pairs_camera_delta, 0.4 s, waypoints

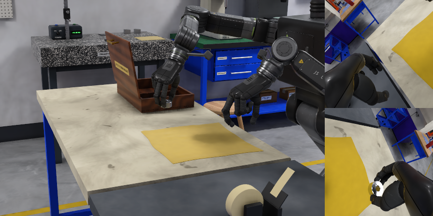R 12 -22 1526, -11 91 39, -58 26 -77, 29, tips 16 24 124, 24 69 125, 6 68 125, -10 42 56, -22 41 51. L 222 35 1277, 0 96 29, 98 -6 19, 50, tips 15 -14 124, 23 -80 126, 6 -79 125, -10 -40 66, -21 -39 60. Base. Camera 535, 0 -96 -28

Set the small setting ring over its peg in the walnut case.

R: position x=-14 y=-41 z=+141 rotation rx=+3.5 ry=-23.4 rz=-12.0 grip=-15 thumb thumb_x=+2 thumb_y=+28 thumb_z=-9 index index_x=-2 index_y=-14 index_z=-4 middle middle_x=+0 middle_y=-13 middle_z=-5 ring ring_x=+0 ring_y=+0 ring_z=+0 little little_x=+0 little_y=+0 little_z=+0 | L: position x=+0 y=-1 z=+1 rotation rx=-0.1 ry=+0.0 rz=+0.0 grip=-1 thumb thumb_x=+0 thumb_y=+0 thumb_z=+0 index index_x=+0 index_y=+0 index_z=+0 middle middle_x=+0 middle_y=+0 middle_z=+1 ring ring_x=+1 ring_y=+0 ring_z=+0 little little_x=+0 little_y=+0 little_z=+0 | base forward=+0 left=+0 turn_left=+0.0
